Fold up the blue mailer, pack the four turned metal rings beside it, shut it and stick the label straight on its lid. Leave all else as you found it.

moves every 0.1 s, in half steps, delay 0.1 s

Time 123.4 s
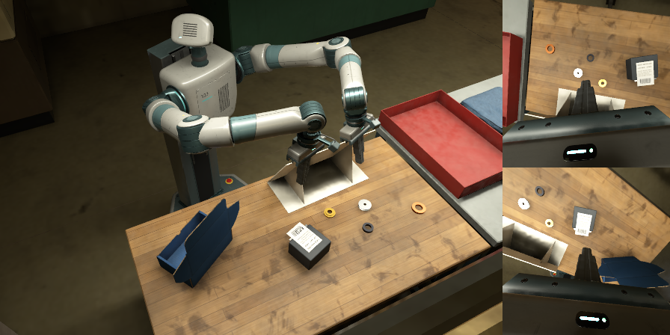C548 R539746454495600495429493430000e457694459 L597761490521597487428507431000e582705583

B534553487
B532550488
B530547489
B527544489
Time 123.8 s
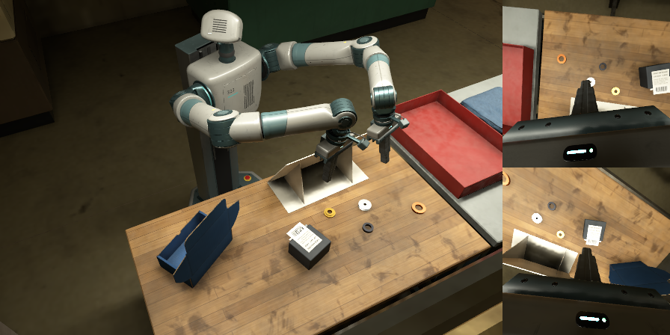C548 R560746456494600496426493433000e479694465 L619761490521597486425507434000e608705584

R496498500 B525540490
B522535491
B519530493
B516526494
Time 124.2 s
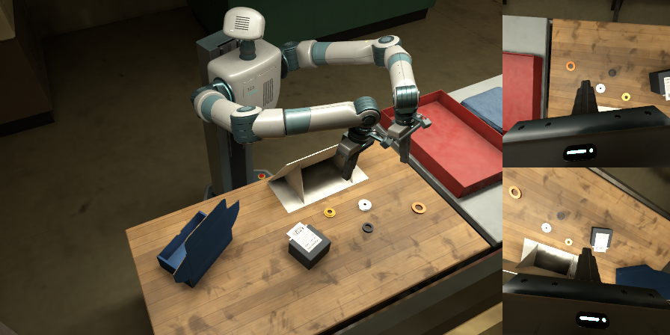C548 R575746458494600496424493435000e495693468 L636761489520597486423507437000e628705584

B514522495
B510517496
B507511497
B503505498
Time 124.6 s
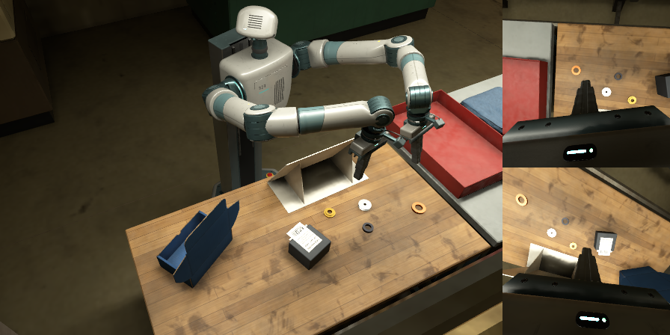C548 R584746458494600496423493436000e504693470 L645761489520597485422507438000e639705583

hold
L493496499
hold
hold
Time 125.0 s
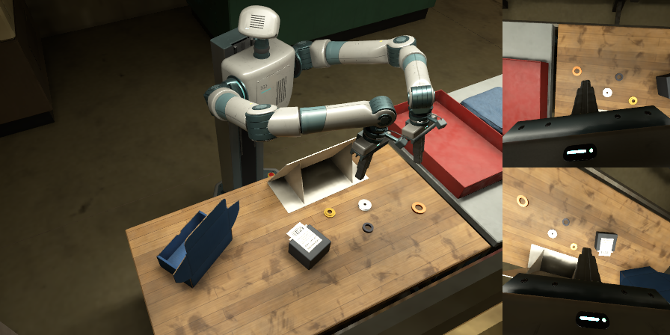C548 R584746458494600496423493436000e504693470 L646761488520597485422507438000e640705583

hold
hold
hold
hold
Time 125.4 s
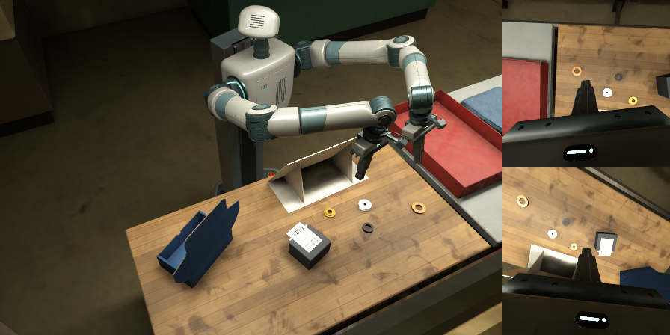C548 R585746458494600496423493436000e505694470 L646761488520597485422507438000e640705583

R511540507502500499514 L514536504502500503518
R526580513501500497527 L531576506505498509536
R539616517 L545610507507498512500
R546624515501498497513 L550616506507496512519e513572483
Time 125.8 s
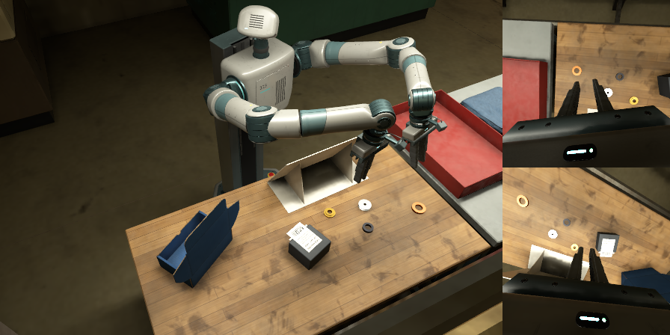C548 R586752459495600496423494436028e506697469 L647766489519597487422506438036e641708583

R543624519 L546614508508498509500e509570483
R539620519502498496514 L543612510508498509516e504570479
R539620519 L543612510508498509500e501574477
R540622518502500496509 L544614509507496512504e496578472
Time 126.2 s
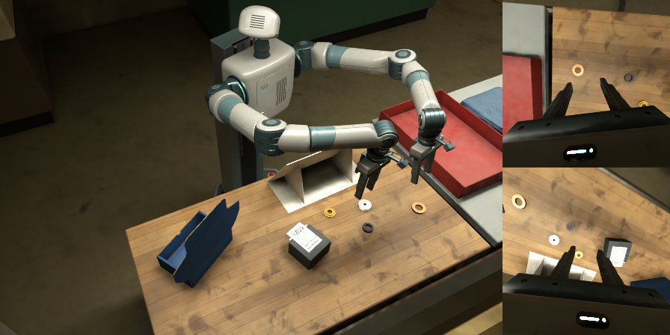C548 R594773461496600497424495436054e511707467 L656786489512599492422504437071e643720581

R542624517502500496500 L546614508507496512500e489578465
R542624517502500496503 L546616508507496512503
R542622517502498495500 L546614508508498509500
R540620518 L542606509507498508500
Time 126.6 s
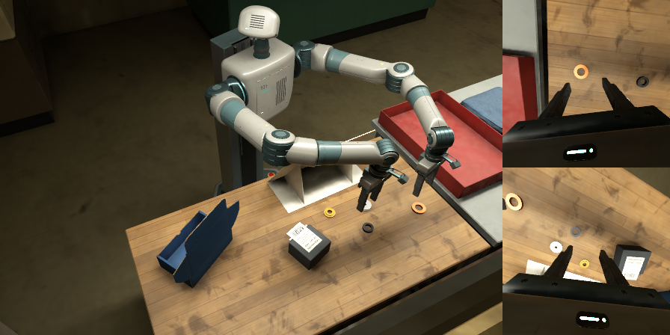C548 R601794464497600499424497436066e518720468 L664806491504600497424501436078e643732577

R540620518502498495500e546576520 L529574507
R538614518
R526580513 L502508503500500500500
R512540509 L498498504
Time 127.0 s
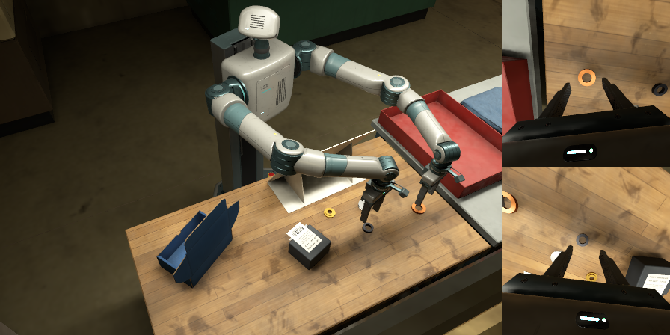C548 R609815467499600500424499435066e525732470 L670821491500600500424500435078e639743571

R502510503
hold
hold
hold
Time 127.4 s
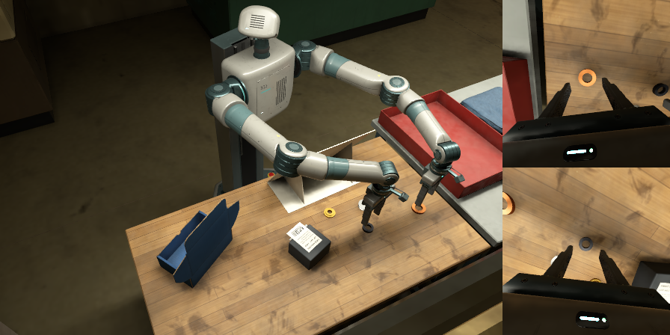C548 R611821468500600500424500435066e527735471 L670821492500600500424500435078e639743571

hold
hold
R497496499 L497496502
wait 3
R501540502 L493538499
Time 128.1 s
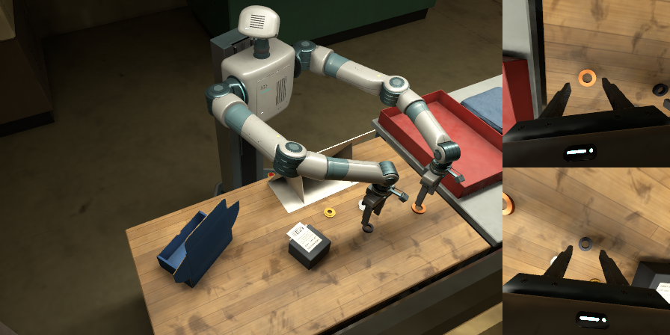C548 R611821468500600500424500435066e527735471 L670821491500600500424500435078e639743571

R503578501 L490578499
R503598501 L490596499
R502580499 L495582498
R499548503 L497546502
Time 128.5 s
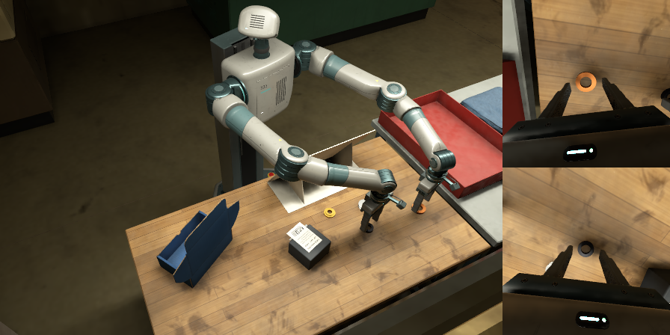C548 R611833467500600500424500435066e528742473 L669833491500600500424500435078e637749569

L495520503
R497502502500500500500
hold
hold
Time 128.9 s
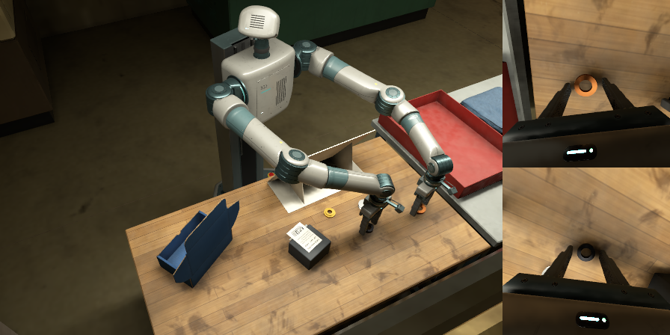C548 R611837468500600500424500435066e529746473 L669837491500600500424500435078e636753569

R498500501500502500460 L497498502500498500460
R498498501500502500460 L498496504500498500460
R498498501500500500460 L498496504500500500460
R498496501500500500490 L498496504500500500490
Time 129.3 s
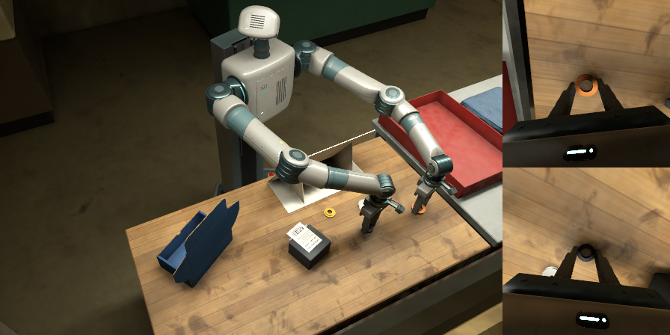C548 R611837468500600500424500435043e529746473 L669837491500600500424500434054e636753568

R497492502500500500490 L497490502500500500490
R497468502499500498490 L495466503500500500490e496478489
R498440501 L497438502e501466497
R498418501 L498416504e504454495
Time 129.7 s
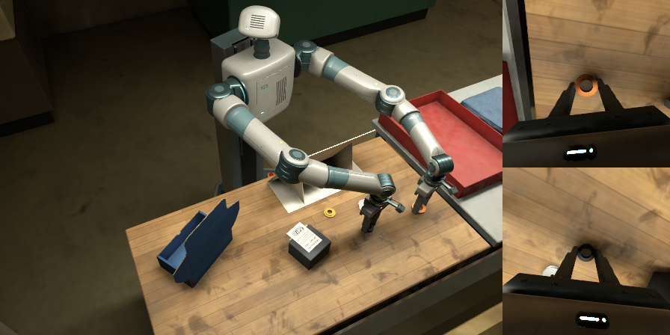C548 R611835467500600500424500435043e529745473 L669835491500600500424500435054e636752568

R497414502 L496412505
R497438502 L498436504
R496466500 L498466504
hold
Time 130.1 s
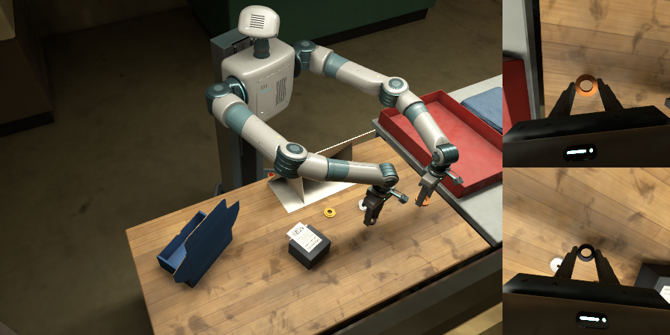C548 R611823468500600500424500435043e527737472 L669822491500600500424500435054e638744570

hold
R498496501
R498496501500500500500
hold
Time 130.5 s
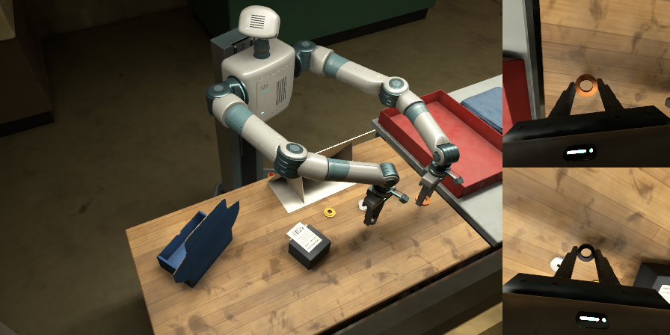C548 R611822467500600500424500435043e527737472 L669822491500600500424500435054e638743570

L497496502
L497496502
R492480493 L478490506
R480450477 L444476515
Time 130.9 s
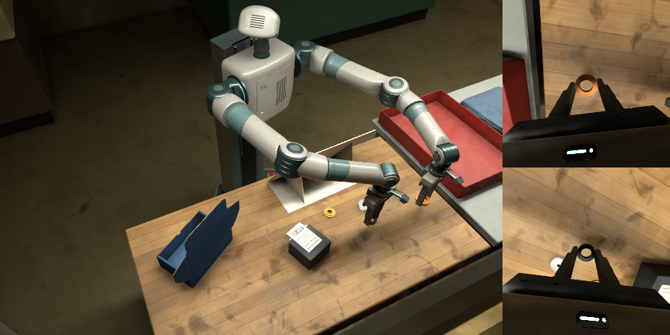C548 R612822467500600500424500435043e528737472 L669822491500600500424500435054e638743570

R468420460 L412464523
R460400449 L386454530
R454390443 L372450534e523458537
R453384437 L366448535
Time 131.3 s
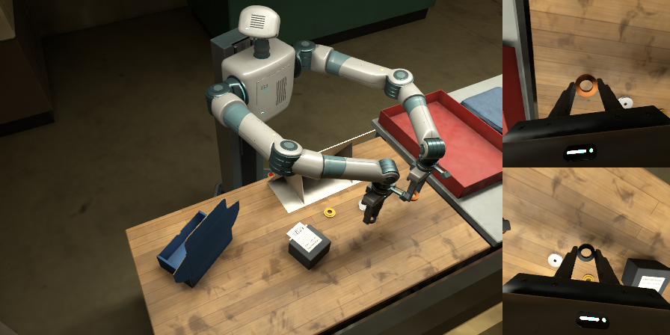C548 R607809461500600500424500435043e523731469 L655817494501600499424500435054e644739578

R452382435e466442489 L372450534
R453380437e471442493 L408466525
R455388441e480448497 L451480514
R469420458
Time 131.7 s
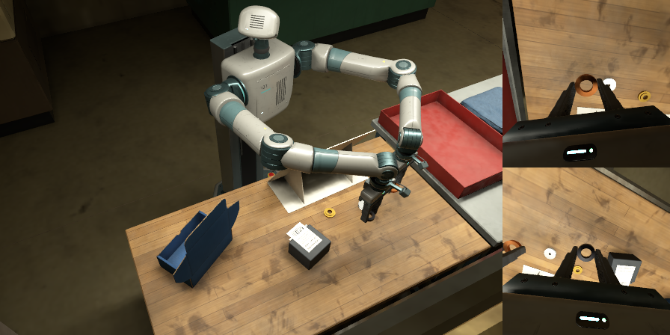C548 R599790450500600500424500435043e515720466 L636810499501600499424500435054e647731584

hold
R494486494
R497496502
R497496502500500500500
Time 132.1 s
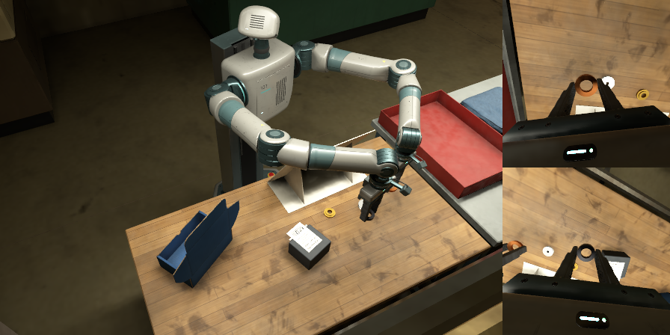C548 R596782445500600500424500435043e513716466 L635810499500600500424500435054e647731584

hold
hold
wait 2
R498498504
R498498504 B499494497
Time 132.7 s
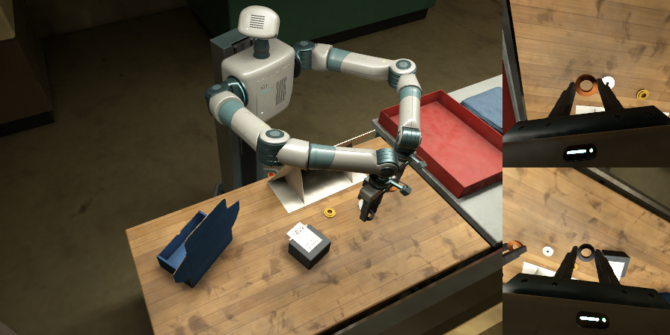C548 R596782445500600500424500435043e513716466 L635810499500600500424500435054e647731584

B496485491
B493474484
B491464477
B489454471
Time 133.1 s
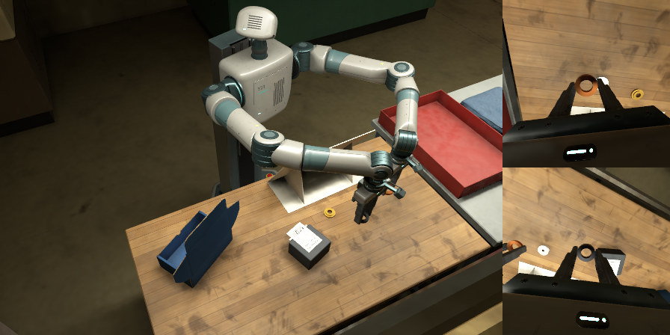C548 R588782441499600500422499437043e504716463 L628810494499600500423499437054e641731577

B487447466
B485441463
B483437460
L498496504 B482435459
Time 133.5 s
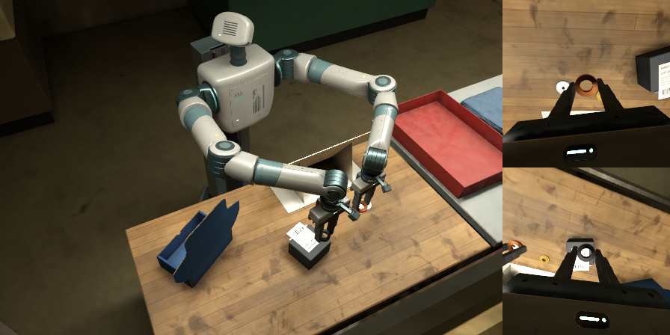C548 R550782422500600500417500445043e469716453 L595810471500600500417500445054e617731553

B482435458
B483436459
B484439461
B485445464
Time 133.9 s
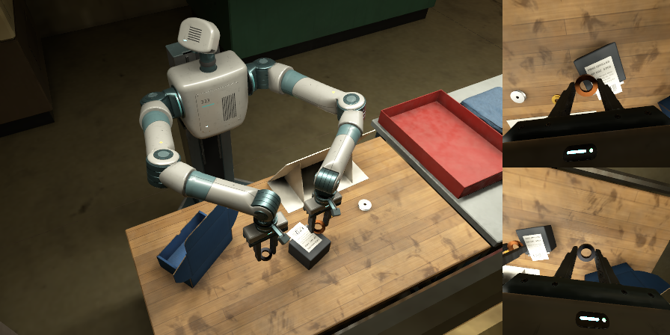C548 R500782406500600500411500455043e424716446 L551809448500600500411500455054e583731527

B487452468
B490459474
B493468480
B495479486
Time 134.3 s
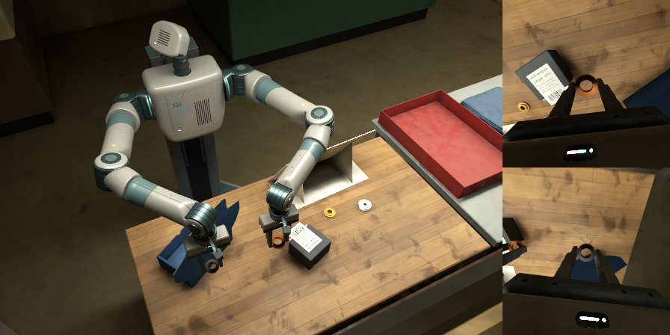C548 R460782397501600500407501464043e388716444 L515809435500600500407500464054e554731510

B497490493
hold
hold
hold
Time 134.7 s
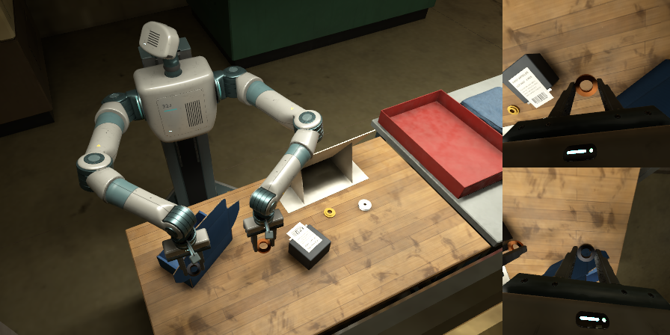C548 R449782395501600500406501467043e379716444 L505810431500600500406500466054e547731506

hold
hold
hold
hold
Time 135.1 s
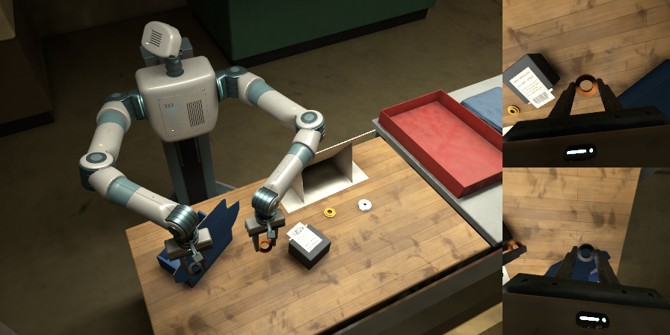C548 R450782395500600500406500467043e379716444 L506810432500600500406500466054e547731506

hold
R471460505500494500500
R442424508500486500500 L499494507
R415392509500482500500 L496478518500498500500
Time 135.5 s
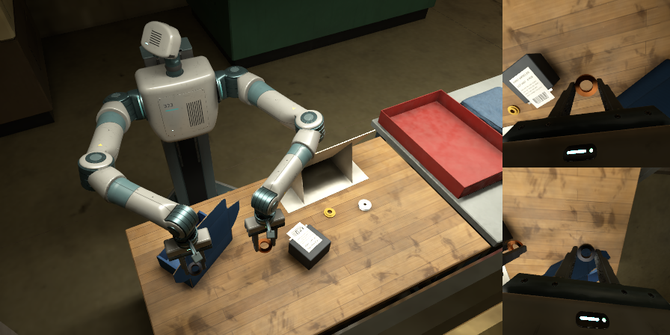C548 R449781395500600500406500466043e378715444 L506810432500600500406500466054e547731506

R408388513500482500500 L493458532
R413402517500482500500 L494446538
R424428527500482500500 L493442541
R440470541501482502500 L487446542
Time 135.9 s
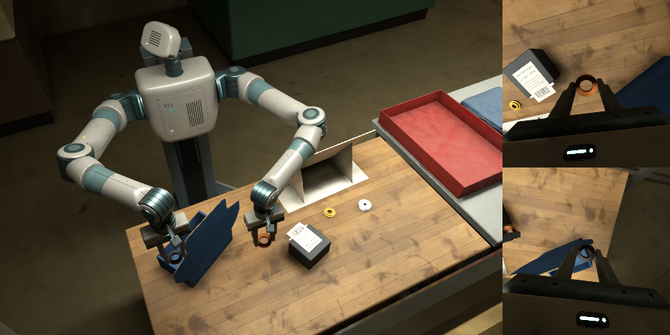C548 R435764397500600500410500456043e365706446 L505805435500600500406500465054e549728509

R455510555501482502500 L480448541
R469554571501484502500e438518501 L474450540
R480582583500484500500 L472452539
R487600590502488499500 L466452538e498472505
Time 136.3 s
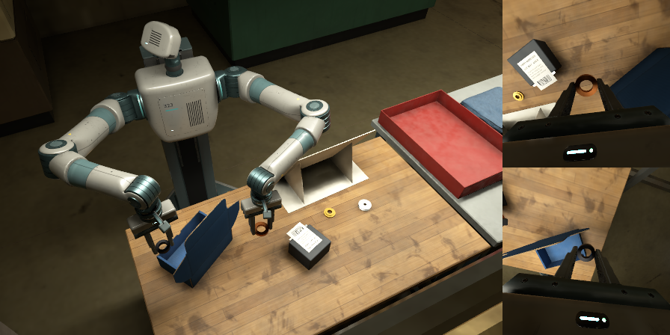C548 R426763405500600499415500447043e352705447 L503796442500600500406500465054e552724512

R492606594502490499500 L459456537e495470503
R492608594 L455458537
R490610595 L452460537
R490608595 L452462537
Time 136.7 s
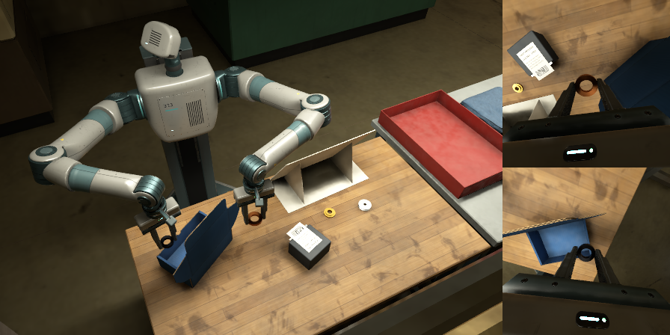C548 R425781420500600499419499442043e343712446 L496789448500600500406500465054e552718513

R493608589e484548493 L454460536
R502606564e506546490 L452462537
R513608534 L452460537
R514616513 L451460535500498500500
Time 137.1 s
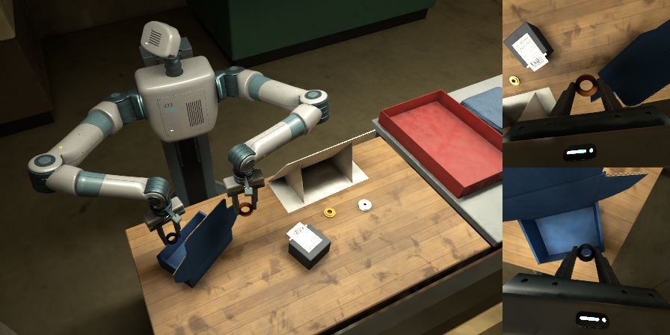C548 R423800434500600499419500441043e340720445 L488783454500600500406500465054e550714513

R511626503 L451462535
R503628501 L454462536500496500500
R501620502 L452462537
R499598503e518556495 L452462537501496502500e477470492
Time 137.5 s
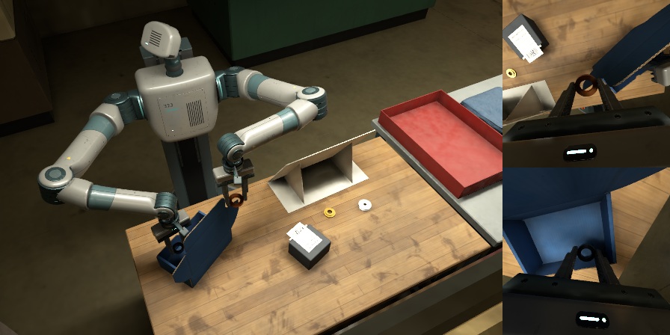C548 R425821435500600500419500441043e344732443 L480776459500600500407500464054e547709512

R499574503 L453464534500494500500
R501542502 L454466533500492500500
R499518503500500500518 L453472531500492500500
L455482526501494502500
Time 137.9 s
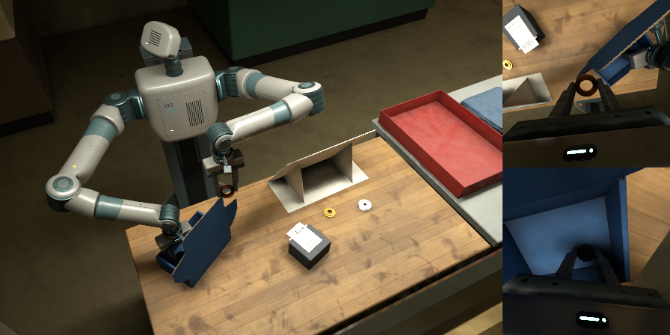C548 R425836435500600500419500441043e345739442 L472771465500600500408500461054e543703511

R499492503 L457496518501494502500
R500464500 L460506511500492500500
R500430500 L461512508500492500500
R501404502 L463524503500492500500
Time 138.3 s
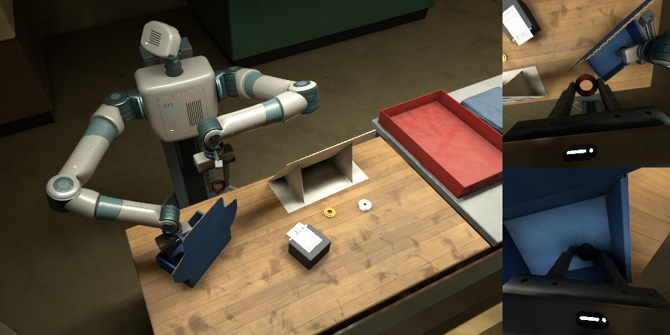C548 R425835435500600500419500441061e345739442 L464769468500600500410500457054e539701509

R499392503 L466536496500494500500
R502392503e492438507 L467546491500494500500
R493398504 L470552487498492501500
R456422507 L470554487498492501500
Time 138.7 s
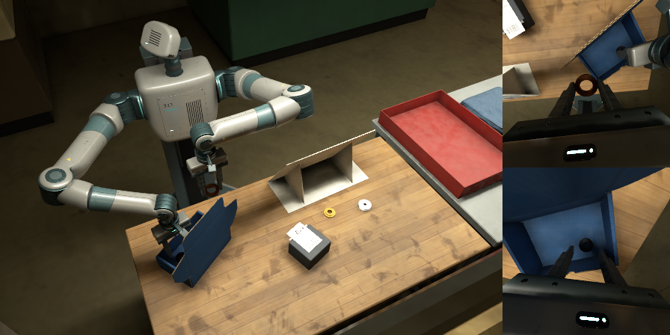C548 R425818435500600500419500441061e343730443 L458775468500600500411500454054e534703505

R412450511 L470554487498492501500e473528472
R376472513 L467556487500494500500e470528471
R365480513 L469556486500494500500
R363482514 L469558486500492500500
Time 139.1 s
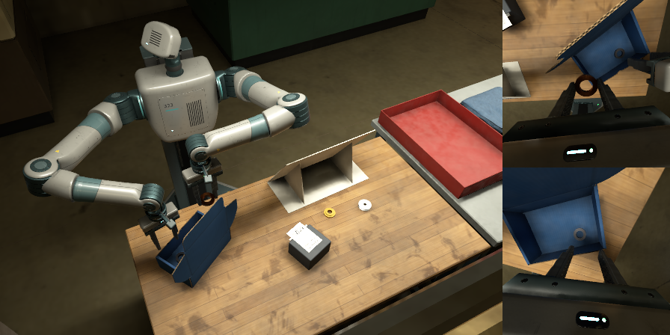C548 R414808436500600500419500441061e331724447 L453785465500600500414500450054e530708500

R365482513 L472556484500492500500
R366482514e381504570 L471556485498492501500
R364482515 L473556485498494501500
R364482515 L475558489498494501500
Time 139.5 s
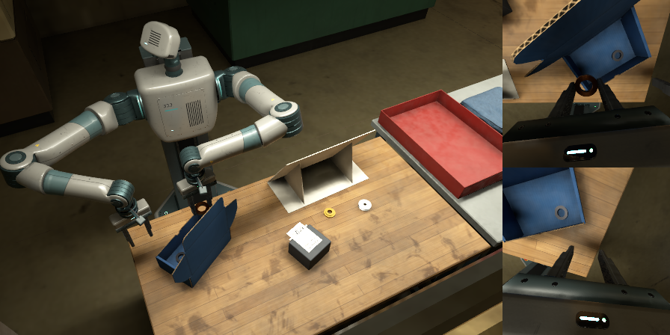C548 R390805438501600500419501441061e308725458 L448795462500600500416500446054e524714495

R364480515 L478558490500494500500
R365480513 L479560491500494500500
R366482514 L481564490
R366482514 L484584493498496501500e475554480
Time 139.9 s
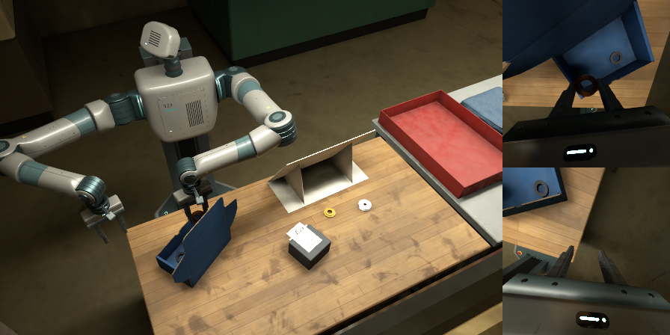C548 R367802440501600500419501441061e288729474 L443805459500600500418500443054e520720492

R366482514 L488606495e478562482
R365480513 L495616498
R365482513499500503500 L498612501
R365480513 L499592503
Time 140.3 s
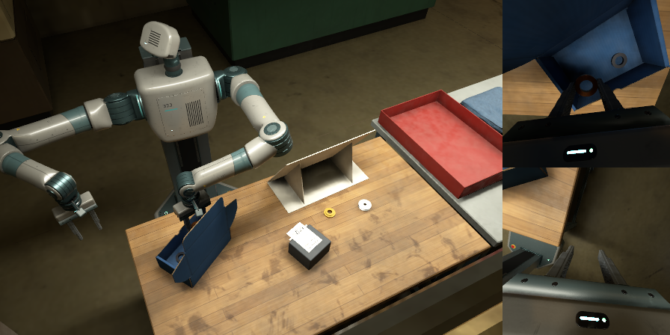C548 R343800442501600500419501441061e274735492 L441822458500600500419500441054e517730489

R373482515 L501568502
R408488513 L502540503
R452492509
hold
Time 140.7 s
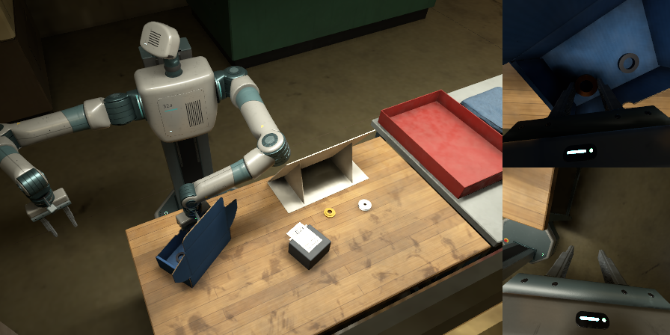C548 R322797444501600500419500441061e266741508 L441836458500600500419500441054e515739488

hold
hold
hold
hold
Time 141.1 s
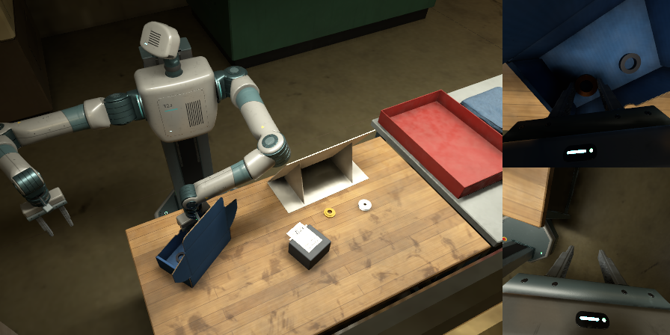C548 R320797444500600500419500441061e266741509 L441836458500600500419500441054e515740488

hold
hold
R504498502 L503498501
hold
R504498502
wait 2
L501498502500500500517
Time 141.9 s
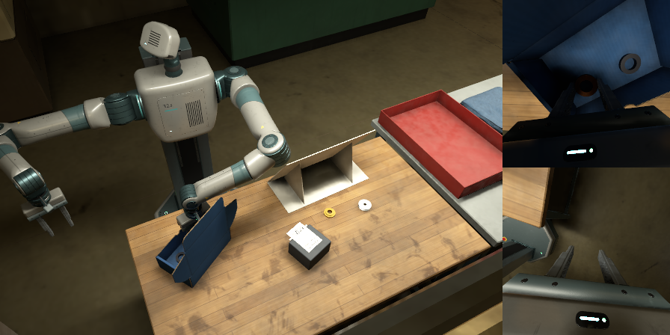C548 R320797444500600500419500441061e266741508 L441836458500600500419500441054e515740488

hold
hold
hold
L502480503
L502446503
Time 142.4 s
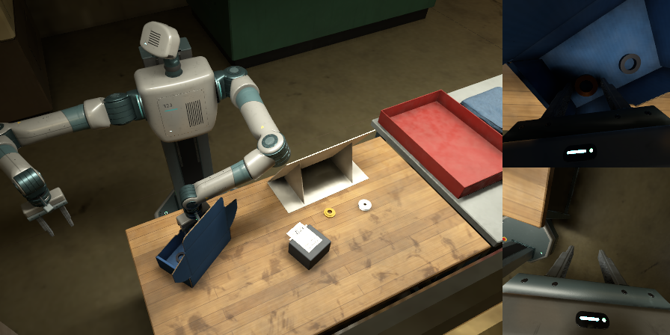C548 R320797444500600500419500441061e266741508 L441836458500600500419500441071e515740488

L501414502e505442504
L501398502
L501392502
L499392503
